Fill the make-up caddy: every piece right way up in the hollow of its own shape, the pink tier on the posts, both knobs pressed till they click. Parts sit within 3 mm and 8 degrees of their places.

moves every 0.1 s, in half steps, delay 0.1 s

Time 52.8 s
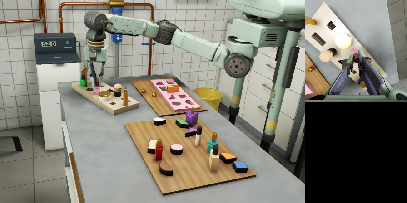C523 R453608552500600500400500500011e521566609

R500510500
R500506500
hold
R500500500
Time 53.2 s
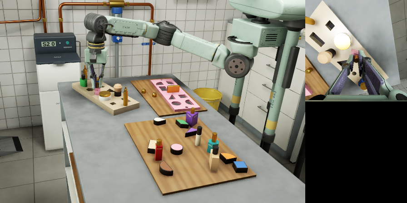C523 R453610552500600500400500500011e521567610

hold
hold
R500500500500500500510
R500500500500500500507
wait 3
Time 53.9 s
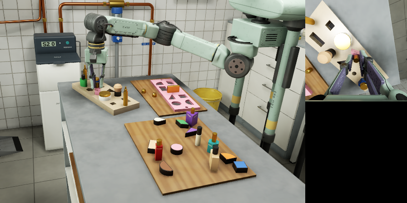C523 R453610552500600500400500500018e521567610

hold
R500480500
R504458499
R523440488
R547440474500498500504
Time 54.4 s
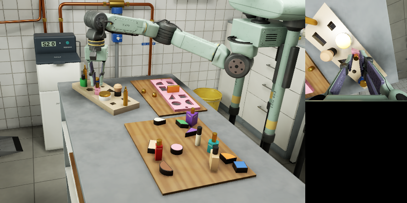C523 R454604552500600500400500500018e521563609

R570452462
R588468453
R594482450500498498500
R597490449
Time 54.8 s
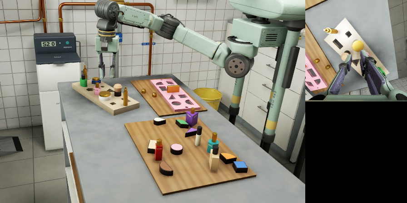C523 R470595543499600500400499499022e524558612

R597494449500498498500
R599496449500498498500
R599500449500496498500
R599500447
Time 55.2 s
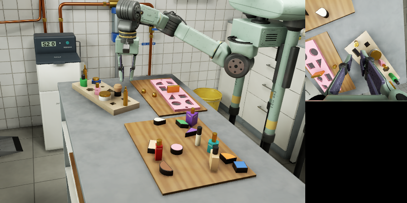C523 R490594533499600501400499498022e526555612

R599500447498498498500
R601500445498498498500
R599502447
R599502447500496498500
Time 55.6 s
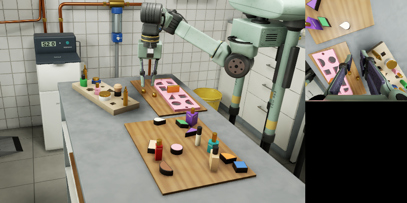C523 R511594522499600500400499496022e525552608

R599504447
R597506449
R595510448498498498500e484508444
R588514451e476524441
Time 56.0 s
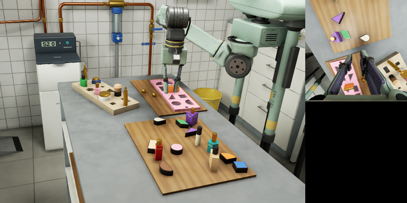C523 R531595511499600501400499494022e524549597

R575522459e482520444
R559526468500498500500
R534526482
R516524493
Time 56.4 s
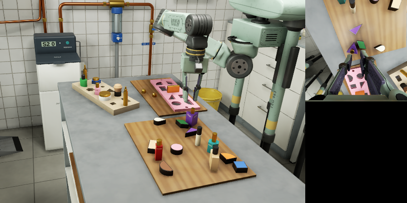C523 R546599503499600501400499492022e522551588

hold
hold
R500500500
hold
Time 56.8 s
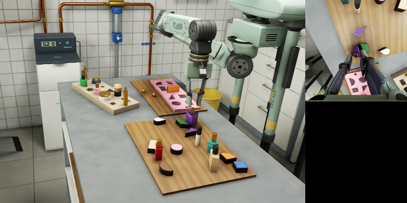C523 R547602502500600500400500493022e521552588

R500504500
R500518502
R500536502
R498540502
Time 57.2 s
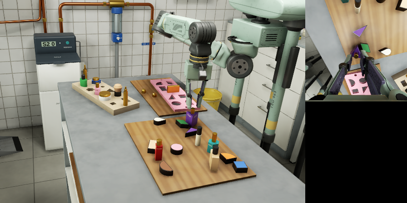C523 R547605503500600500400500493022e521554588

R500532500
R500516500
R500506500
hold
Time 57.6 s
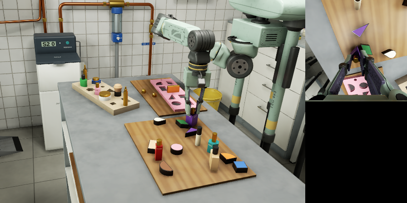C523 R547610503500600500400500493022e520555588

R500500500500500500478
hold
hold
hold
hold
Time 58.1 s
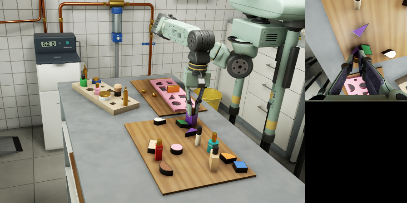C523 R547610503500600500400500493012e520555588

hold
hold
hold
hold
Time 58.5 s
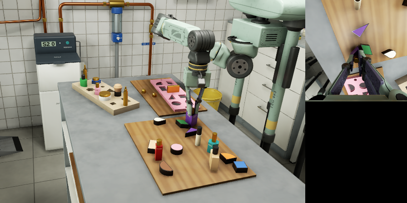C523 R547610503500600500400500493011e520555588

hold
R500478500
R495454503
R477434516500502500500
R457432533500504500500
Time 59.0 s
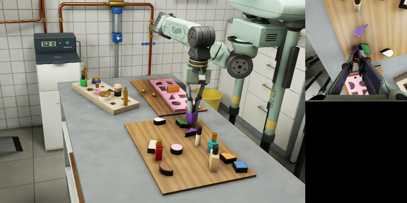C523 R546603503500600500400500492011e521552590

R434438549500512500500
R420456559500518500500
R409470565500524500500
R407482566502526500500
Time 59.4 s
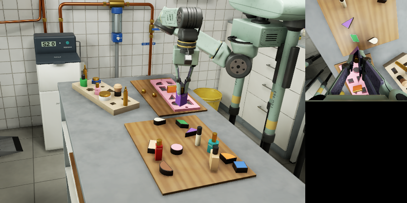C523 R532592514500600499400500502011e524552603

R406492568502528500500
R406498568502528500500
R406500568500526500500
R407500566500526502500
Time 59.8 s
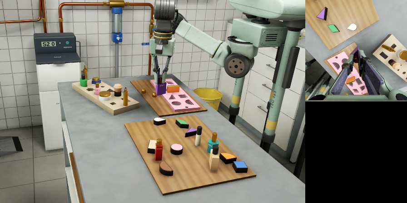C523 R512590528501600500402501522011e527554615

R409500567502526502500
R409500567502526502500
R406500568500526500500
R404500570500528500500
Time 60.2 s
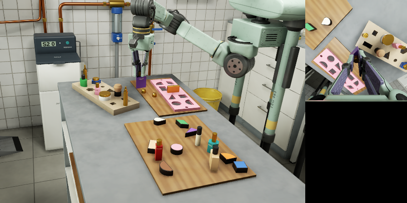C523 R492590542500600500408500540011e529556621

R407502566502526502500
R407506564502524502500
R414520560502518502500
R425536553500512502500
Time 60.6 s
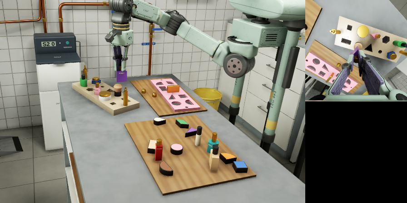C523 R473591557501600500417501556011e529558621

R456550531
R484554511502502502500
R498542500
R500528498
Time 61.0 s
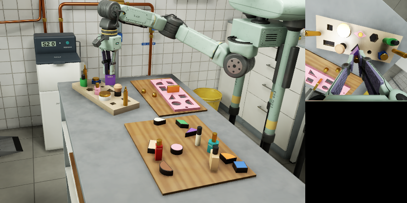C523 R465601563500600500420500560011e528563623

R500516498
R500510498
hold
R500500500
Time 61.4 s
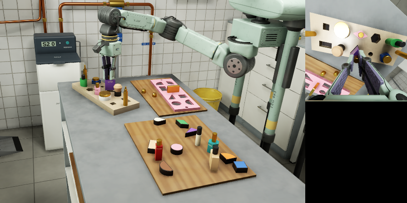C523 R465604562500600500420500560011e528564624

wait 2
R500500500
R500504500500502500500
R500508500
R500510500
R500508500
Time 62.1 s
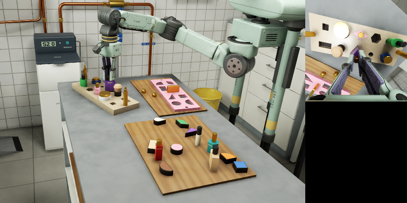C523 R465605562500600500420500560011e528564624

R500508500
R500510498
R500510498
R500510500
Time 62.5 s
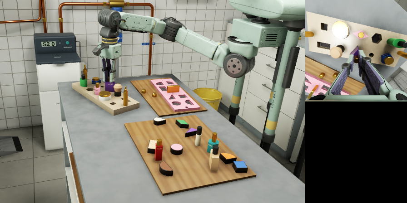C523 R465607562500600500420500560011e528565624

R500508500
R500508500
R500510500
R500508500
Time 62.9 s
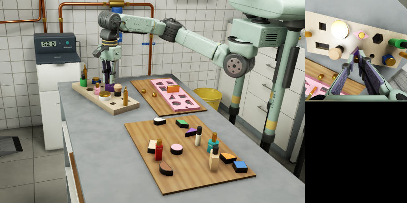C523 R465609562500600500420500560011e528566625

hold
hold
R500500500500500500510
R500500500500500500507
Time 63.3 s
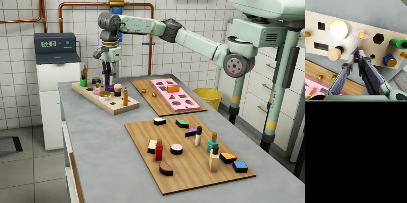C523 R465610562500600500420500560011e528567625

hold
hold
hold
hold
R500480500
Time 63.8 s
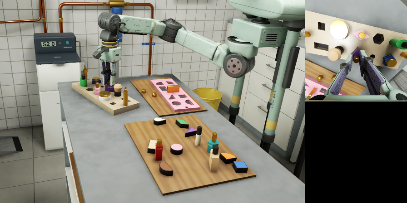C523 R465610562500600500420500560018e528567625

R503458496
R516442481
R533442463
R551452444500502500500
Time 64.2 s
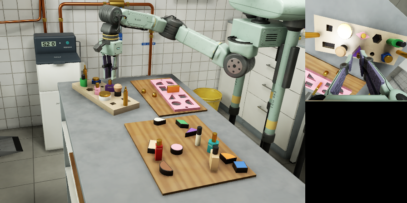C523 R468599559500600500420500560018e528561622

R564466428500502500507e495486481
R569482421e492488476
R572490420500502498500
R574494418
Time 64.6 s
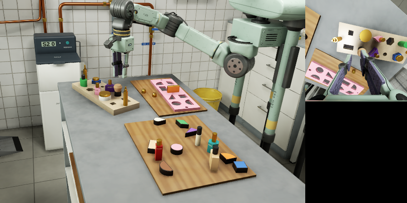C523 R482594543500600500421499561025e527557617

R574496418
R570498419498502500500
R572500420
R574500418
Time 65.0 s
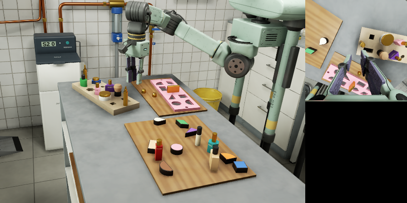C523 R497594526500600500422500562025e525554609

R574500418500502498500
R569500421
R572500420498502500500
R574500418498502500500
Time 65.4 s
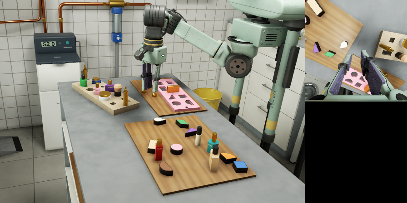C523 R513594508500600500423500563025e523550596

R572500420
R572500420e490506421
R569502421498502500500e487522416
R572504420e495514414
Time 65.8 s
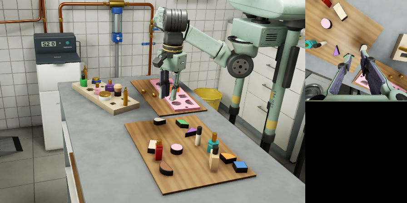C523 R528594492500600500423500564025e522550580

R572506418500502500500e508500414
R569510421
R566514427
R556522439
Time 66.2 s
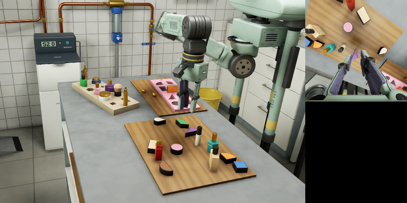C523 R543596475500600501424500565025e524550561

R541526455
R523526474498502500500
R510522490
R502514498
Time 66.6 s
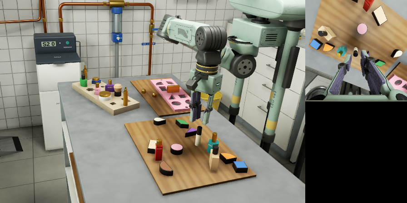C523 R549601468500600500425500566025e525551555

hold
hold
hold
R500518500
R500536500
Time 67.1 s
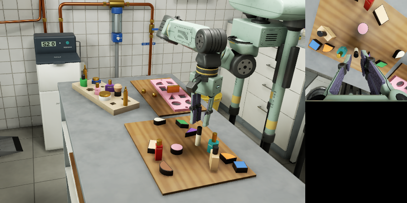C523 R549602468500600500425500566025e525552555

R498540500
R498530500
R500516500
hold
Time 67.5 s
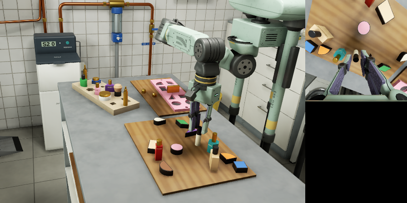C523 R549609468500600500424500566025e524555555

hold
R500500500500500500481
hold
hold
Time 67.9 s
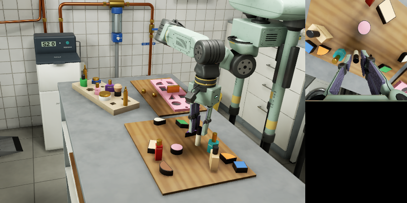C523 R549610468500600500424500566022e524555555

hold
hold
hold
hold
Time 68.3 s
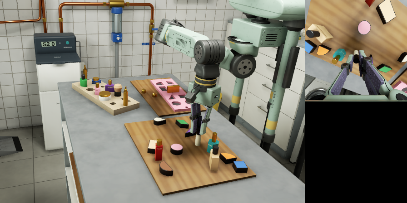C523 R549610468500600500424500566014e524555555

hold
hold
hold
R500480500
R497456504
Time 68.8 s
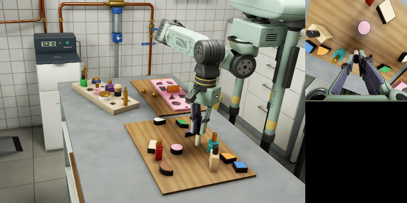C523 R549609468500600500424500566013e524554555

R487436516
R472428531
R454432551
R441444567
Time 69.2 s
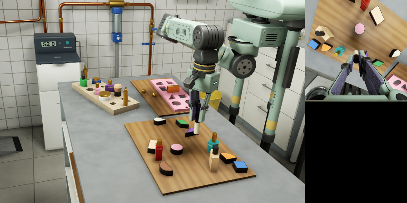C523 R545596473500600500424500566013e525549562

R431462577
R428476580502498500500
R428488580
R428494580e490518575
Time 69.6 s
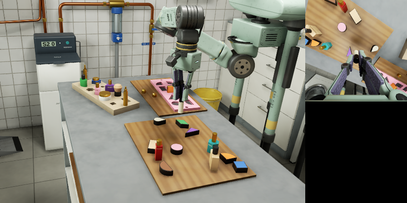C523 R530588489500600499424500565013e523548579

R426498580
R426498582500498500500
R428500582
R426500582
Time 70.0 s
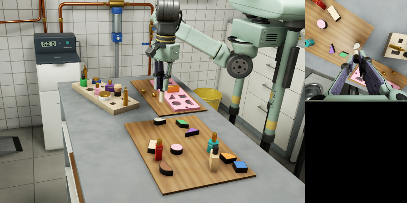C523 R515588506500600499423501564013e522553595

R426500582
R426500582
R428500580
R428500582502498500500
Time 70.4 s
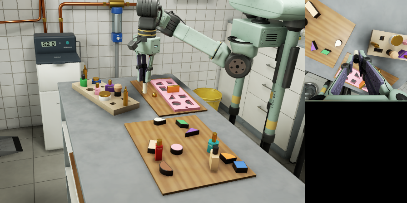C523 R499588524500600499423501564013e524556608

R426500582
R426500582e519492540
R426500582e522486537
R426500584e515494529
